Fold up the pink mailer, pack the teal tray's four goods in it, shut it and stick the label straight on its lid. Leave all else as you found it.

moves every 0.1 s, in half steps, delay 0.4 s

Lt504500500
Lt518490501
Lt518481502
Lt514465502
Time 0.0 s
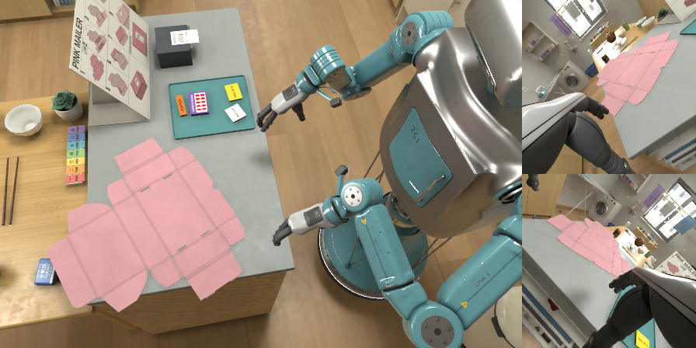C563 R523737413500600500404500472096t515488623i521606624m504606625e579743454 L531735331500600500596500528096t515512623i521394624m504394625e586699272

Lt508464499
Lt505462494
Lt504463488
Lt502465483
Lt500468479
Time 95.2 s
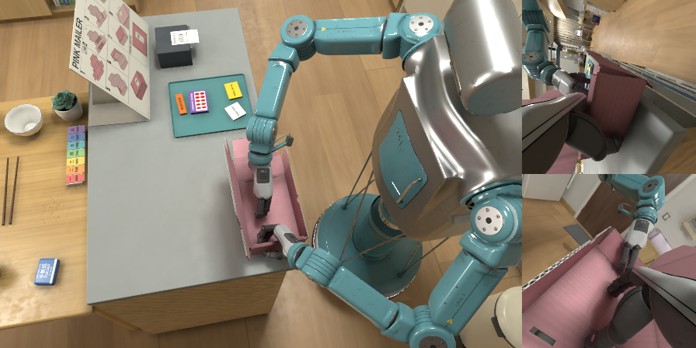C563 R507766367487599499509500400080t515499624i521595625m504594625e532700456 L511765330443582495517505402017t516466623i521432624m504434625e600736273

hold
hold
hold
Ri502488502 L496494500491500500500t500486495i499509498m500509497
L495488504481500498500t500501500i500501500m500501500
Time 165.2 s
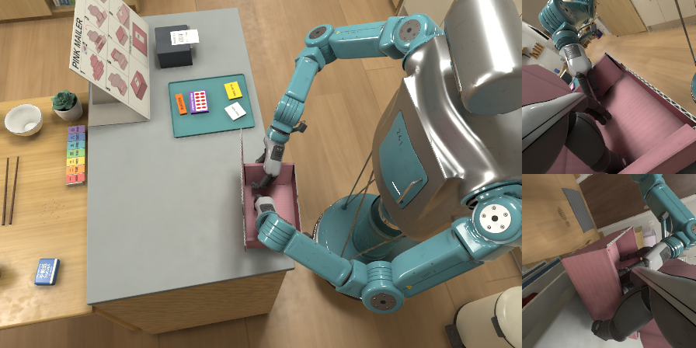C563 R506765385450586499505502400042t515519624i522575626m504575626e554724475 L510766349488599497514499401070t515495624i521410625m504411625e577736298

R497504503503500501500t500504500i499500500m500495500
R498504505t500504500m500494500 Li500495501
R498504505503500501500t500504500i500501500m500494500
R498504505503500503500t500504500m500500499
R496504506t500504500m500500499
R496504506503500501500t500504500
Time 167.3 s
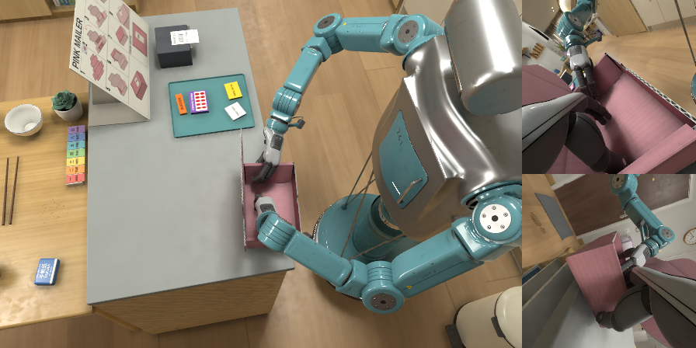C563 R506764387450583476505475403027t515534625i522578625m504574626e561722484 L510766349488599497514499401069t515495624i521411625m504411625e577736298

Rt504531484i500482495m500486495
hold
R499502498503500503500
R501504493519500507500 L502526499i501495501
R500508491535500510500 L502528499
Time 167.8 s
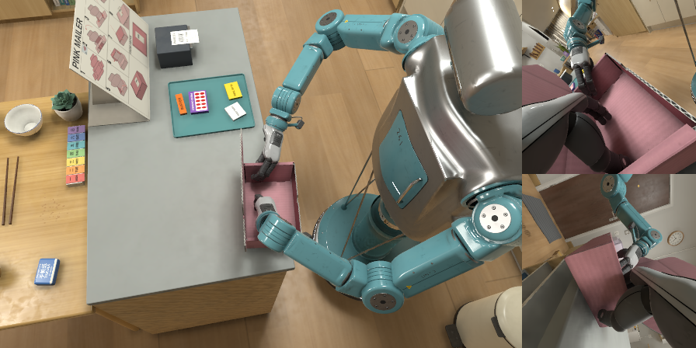C563 R506764388450581469504466406019t515538623i521571625m505572625e563721486 L510766349488599497514499401070t515495624i521411625m504411625e577736298

R502510490543502511500 L504530498
R502514490543502511500m500489497 L504532498
R500518491544502510500 L503534497490502498500
R501520493537502509500t502534483m501492498 L503536497i502493500
R500518500513502500500
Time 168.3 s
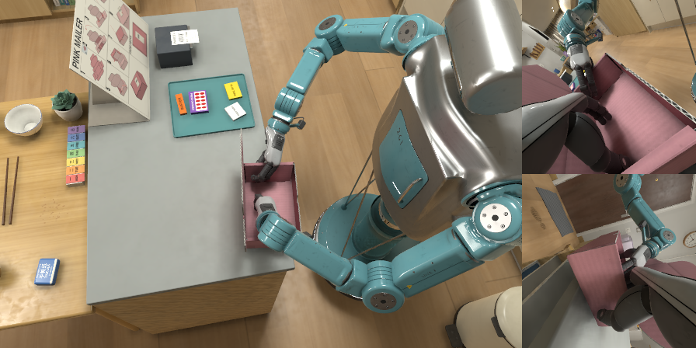C563 R506764388445582482505482402018t517537623i521570624m504569624e562724484 L510766350488599497514499401069t515495624i521412625m504411625e577736298

R498514505492500493500t500535482i500485497m501495499
R499512507483500488500t500536481
R498510505482500489500 Li503494500
R497508503482500489500t501534482i500484496m501492498
R497506503480500489500
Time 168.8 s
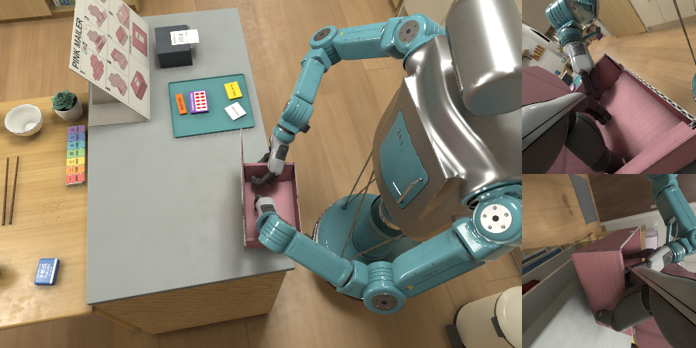C563 R506764387438579502504506400018t518534624i521569623m504567624e558727476 L510766349487599498513500401070t515495624i520410625m504411625e578736298

R497504503478498490500
R497502503477498493500
R497500503477498493500
R496498502477498493500t503531484i500482495m500488496
R498496501475498494500 Li502495500
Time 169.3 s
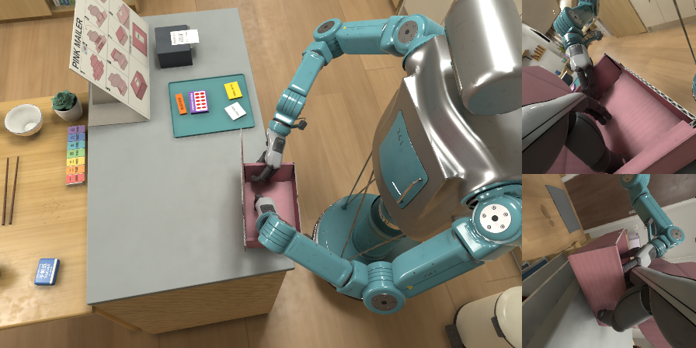C563 R506764388446583484504484401018t515537623i521571625m504570625e561725481 L509766349487599499513501401070t515495624i521410625m504411625e578736298

R497494499478498495500
R497494497486500498500t504531484i499484494m500487495
hold
hold
Rt504531484i499489497m501490497 L504534500
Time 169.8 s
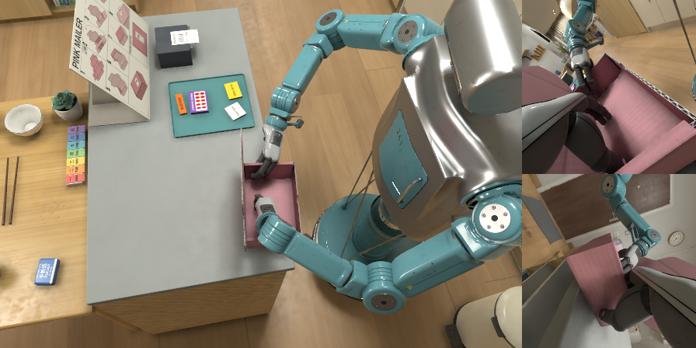C563 R506765389451581467504464407012t514541622i522566624m504568625e563721487 L509766349487599499513501401069t515495624i521411625m504411625e578736298

hold
hold
R500496491512498508500
R501500488526500514500 Li502494501
R503504488532502516500
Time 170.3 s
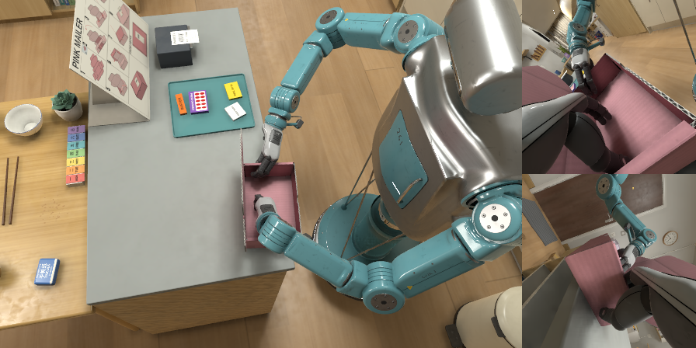C563 R506765389452580465503462408007t514541622i521562623m504565624e563720487 L509766349487599499513500401069t515495624i521411625m504411625e578736298

R503506488534502517500i499490496
R501508488536502516500
R501510488533502515500t504529484i500490496
R499508489522502510500 Li502492499
hold
